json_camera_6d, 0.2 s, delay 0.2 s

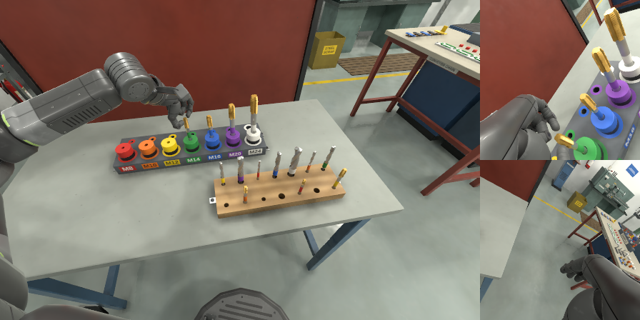R 558 9 218, 1 66 75, 18 -74 65, 96, tips 15 -12 123, 21 106 124, 4 106 125, -13 107 122, -28 104 102. L -168 -118 606, 2 62 78, -32 75 -58, 12, tips 18 -28 106, 17 -66 108, 7 -43 75, -10 -40 65, -21 -39 59. Base. Head 11 46. Camera 529, -1 -66 -75
{"right": {"position": [0.558, 0.009, 0.218], "rotation": [-0.983, -0.133, 0.126, 0.183, -0.740, 0.647], "gripper": 0.096, "thumb": [0.015, -0.012, 0.123], "index": [0.021, 0.106, 0.124], "middle": [0.004, 0.106, 0.125], "ring": [-0.013, 0.107, 0.122], "little": [-0.028, 0.104, 0.102]}, "left": {"position": [-0.168, -0.118, 0.606], "rotation": [0.946, 0.242, -0.218, -0.325, 0.746, -0.581], "gripper": 0.012, "thumb": [0.018, -0.028, 0.106], "index": [0.017, -0.066, 0.108], "middle": [0.007, -0.043, 0.075], "ring": [-0.010, -0.040, 0.065], "little": [-0.021, -0.039, 0.059]}, "base": [0.000, 0.000, 0.000], "head": [0.183, 0.806]}

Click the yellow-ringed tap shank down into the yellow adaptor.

{"right": {"position": [0.558, 0.009, 0.218], "rotation": [-0.983, -0.133, 0.126, 0.183, -0.740, 0.648], "gripper": 0.096, "thumb": [0.015, -0.012, 0.123], "index": [0.021, 0.106, 0.124], "middle": [0.004, 0.106, 0.125], "ring": [-0.013, 0.107, 0.122], "little": [-0.028, 0.104, 0.102]}, "left": {"position": [-0.108, -0.122, 0.568], "rotation": [0.932, 0.271, -0.242, -0.363, 0.736, -0.571], "gripper": 0.012, "thumb": [0.017, -0.027, 0.106], "index": [0.017, -0.067, 0.109], "middle": [0.007, -0.043, 0.075], "ring": [-0.010, -0.040, 0.065], "little": [-0.021, -0.040, 0.059]}, "base": [0.000, 0.000, 0.000], "head": [0.184, 0.806]}
